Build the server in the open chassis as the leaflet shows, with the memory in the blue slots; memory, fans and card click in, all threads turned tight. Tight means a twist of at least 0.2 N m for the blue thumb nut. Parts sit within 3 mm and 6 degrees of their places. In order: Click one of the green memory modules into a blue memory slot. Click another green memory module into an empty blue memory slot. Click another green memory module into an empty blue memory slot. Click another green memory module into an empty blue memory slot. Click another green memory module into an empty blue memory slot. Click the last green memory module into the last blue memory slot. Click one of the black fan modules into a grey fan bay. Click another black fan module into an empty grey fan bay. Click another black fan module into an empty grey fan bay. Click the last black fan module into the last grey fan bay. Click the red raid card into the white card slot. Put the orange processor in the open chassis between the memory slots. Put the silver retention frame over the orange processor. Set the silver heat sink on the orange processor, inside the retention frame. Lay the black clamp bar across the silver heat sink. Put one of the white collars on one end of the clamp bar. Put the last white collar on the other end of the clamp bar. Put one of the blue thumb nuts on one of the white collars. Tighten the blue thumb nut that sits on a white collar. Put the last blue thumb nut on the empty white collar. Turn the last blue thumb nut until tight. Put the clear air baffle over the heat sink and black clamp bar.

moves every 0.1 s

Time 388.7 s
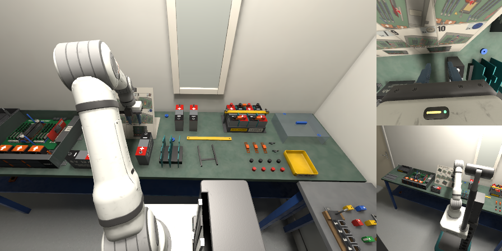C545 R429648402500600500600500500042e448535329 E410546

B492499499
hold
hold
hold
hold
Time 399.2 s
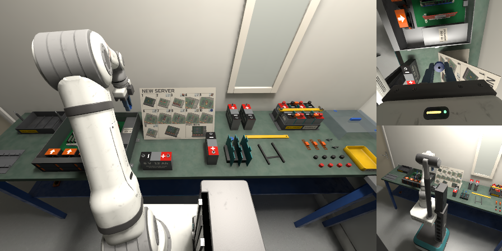C545 R427622402500600500500500600025e451528319 E410546

B541499500
B536499501
B530498501
B525498502
B520498502
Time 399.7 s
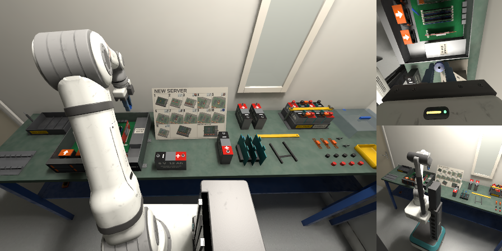C545 R427622402500600500500500600025e451528320 E410546

B514498503
B507498503
hold
hold
hold
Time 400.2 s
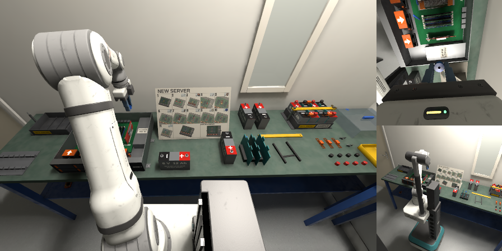C545 R427622402500600500500500600025e450528319 E410546

hold
R490500503500492500500 B500500500
R480500507500482500500
R468500510500473500500
R463501512500468500500
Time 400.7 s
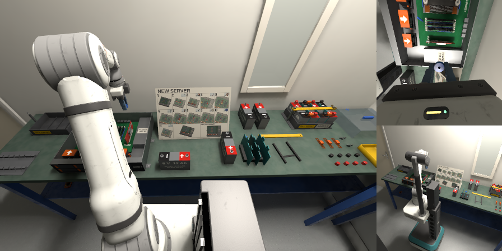C545 R420622405500600500479500598025e447531322 E410546

R461500513500466500500
R460500513500465500500
R459500513500465501500
R459500513500465501500
R460500513500465501500
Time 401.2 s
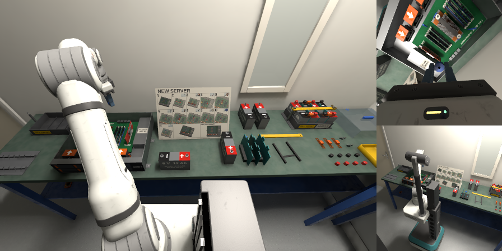C545 R400622411500600500426500567025e437540330 E410546

R460501513501465500500
R460501513501465500500
R460504512500466500500
R464517511500469501500
R471533510500474501500
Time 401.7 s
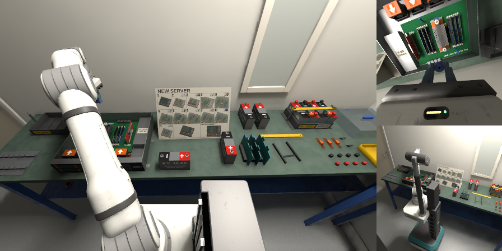C545 R380625418500600500401500514025e425553338 E410546

R482546506500483501500
R491553503500492500500
R498555501
R500552500
R501544500
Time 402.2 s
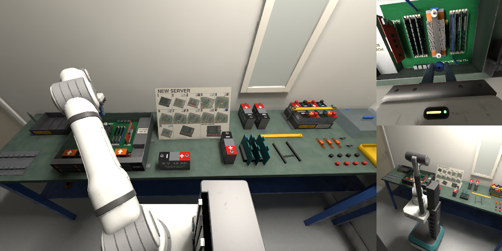C545 R375650420500600500400500498025e420565343 E410546

R500533500
R500518500
R500506499
hold
hold
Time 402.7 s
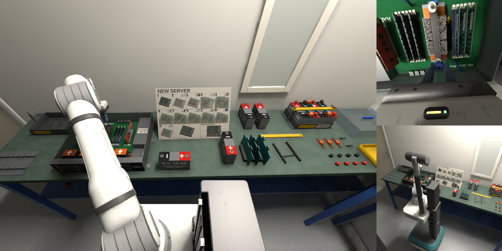C545 R375659420500600500400500498025e419568345 E410546

hold
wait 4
R501502500
R502504499
R502508499
R501509499
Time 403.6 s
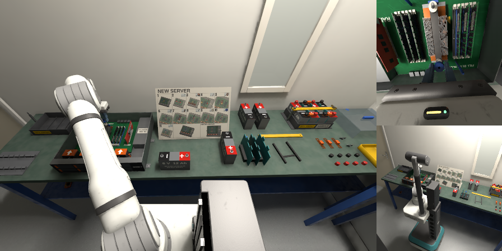C545 R375661419500600500400500498025e419568345 E410546

R500511500
R500511500
R500508500
hold
hold
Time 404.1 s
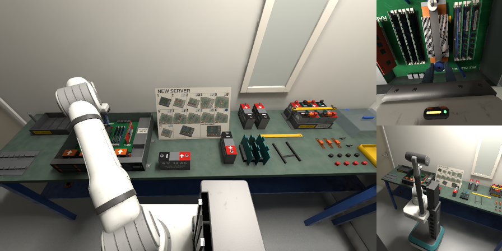C545 R375664419500600500400500498025e419570346 E410546

R500504500500523500500
R500504500500546500500
R500504500500559500500
R500504500500561500500
R500504500500561500500
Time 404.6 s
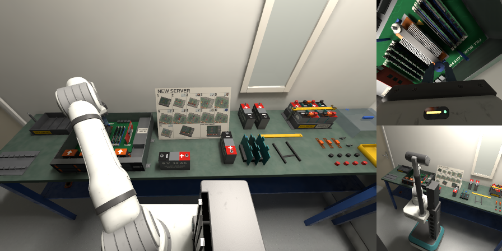C545 R375664419500600501431499572025e419569346 E410546

R500504501500561500500
R500504501500561500500
R500504501500562500500
R500504501500562500500
R500504501500561500500
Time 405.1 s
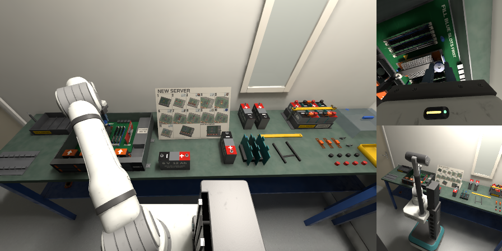C545 R375664419500600501529499596025e419569346 E410546

R500504501499561500500
R500504501499561500500
R500504502500561500500
R500503502500561500500
R500503502500561500500
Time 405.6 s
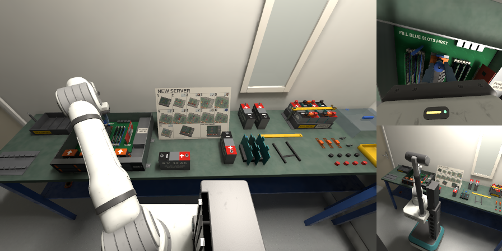C545 R375664419499600500598501522025e419569346 E410546

R500503502500561499500
R500503502500561499500
R500503502500562500500
R501503502500562500500
R501503502500561500500
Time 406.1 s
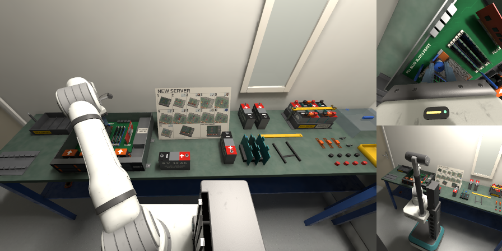C545 R375664419499600500567500426025e419570346 E410546

R501503502500561500500
R501503502500561499500
R501503501500561499500
R501503501500561499500
R501503501500561500500
